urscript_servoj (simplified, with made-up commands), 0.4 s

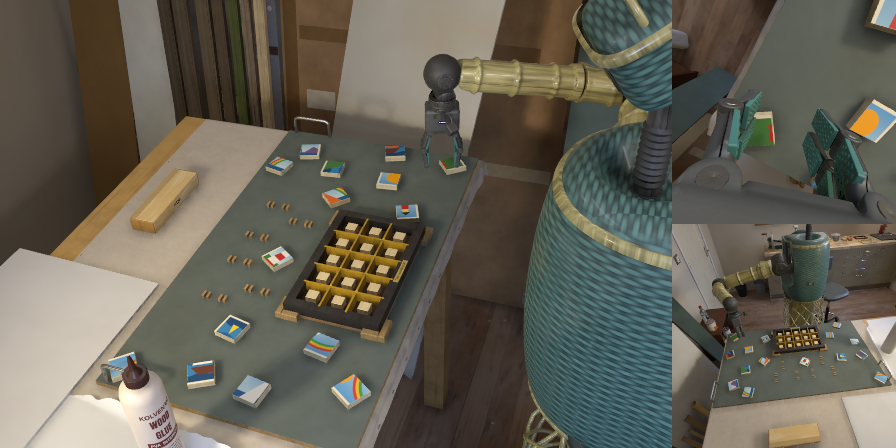R joints 163 104 22 123 -100 -101 -81, 507 -549 998, 0 -1 -100, 95 31 0, 60. Torso joints 716. Base. Camera 86 961 2073, 34 -70 -63, -92 -38 -8
servoj([2.8520, 1.8191, 0.3762, 2.1390, -1.7367, -1.7665, -1.4137])
rq_move(118)
set_torso([0.716])
set_base([0.000, 0.000, 0.0000])

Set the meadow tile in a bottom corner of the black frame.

servoj([2.6894, 1.8786, 0.5667, 2.0823, -1.7742, -1.7897, -1.8801])
set_base([0.000, 0.000, 0.0003])
